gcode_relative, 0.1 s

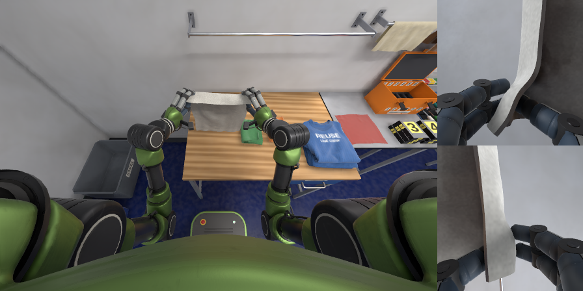R 544 -106 1299, 86 47 20, -23 0 97, 0, tips 0 -8 141, 12 8 144, -12 10 144. L 543 107 1299, 86 -46 20, 22 0 -97, 0, tips 0 4 140, 12 -9 145, -12 -7 144. Base. Head 0 60. Camera 102 0 1681, 50 0 -87, 0 -100 0

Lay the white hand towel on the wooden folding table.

T1 G91 G1 X-1.3 Y0.7 Z0.6 A-0.1 B-0.2 C0.0 S0.0
T2 G91 G1 X-1.1 Y0.8 Z0.4
M100 (base) -13.6 2.3 0.0
